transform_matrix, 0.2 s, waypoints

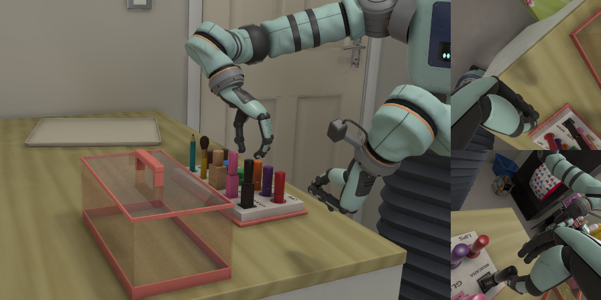R 500 -212 933, 0 0 -100, -6 100 0, 29, tips 13 19 104, 20 60 105, 5 60 105. L 540 -35 916, -18 -95 -25, -2 -25 97, 0, tips 10 -34 104, 18 -38 104, 3 -42 105. Base. Camera 1196 425 1195, -68 -68 -27, -72 70 4
right matrix: -0.998 -0.062 -0.002 0.500 -0.062 0.998 0.000 -0.212 0.002 0.001 -1.000 0.933; gripper: 0.029; thumb: 0.013 0.019 0.104; index: 0.020 0.060 0.105; middle: 0.005 0.060 0.105
left matrix: 0.983 -0.017 -0.183 0.540 -0.181 -0.251 -0.951 -0.035 -0.030 0.968 -0.250 0.916; gripper: 0.000; thumb: 0.010 -0.034 0.104; index: 0.018 -0.038 0.104; middle: 0.003 -0.042 0.105
base: 0.000 0.000 0.000

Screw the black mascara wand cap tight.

right matrix: -0.998 -0.061 -0.001 0.501 -0.061 0.998 0.000 -0.212 0.001 0.000 -1.000 0.910; index: 0.020 0.059 0.105
left matrix: 0.983 -0.016 -0.183 0.540 -0.181 -0.252 -0.951 -0.035 -0.031 0.968 -0.250 0.916; thumb: 0.011 -0.036 0.103; index: 0.019 -0.041 0.104; middle: 0.003 -0.041 0.104
